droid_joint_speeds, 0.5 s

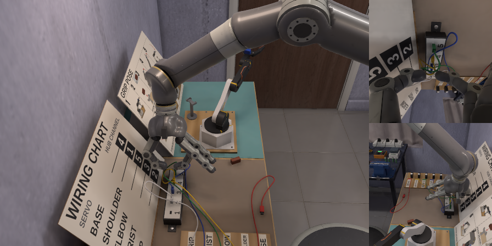R joints -18 61 -11 69 16 74 131, 684 239 92, -17 35 -92, -93 -35 4, 18, tips 0 -22 158, 30 125 157, 0 20 160, -30 125 157. Torso joints 872. Camera 321 830 888, 34 -66 -66, -91 -42 -5

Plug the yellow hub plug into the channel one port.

[0.00, 0.07, 0.02, 0.05, 0.07, -0.12, -0.02, 0.88, 0.000, 0.000, 0.000, 0.000, 0.000, 0.000, 0.000, 0.000, 0.000, 0.000, 0.000, 0.000, 0.000]
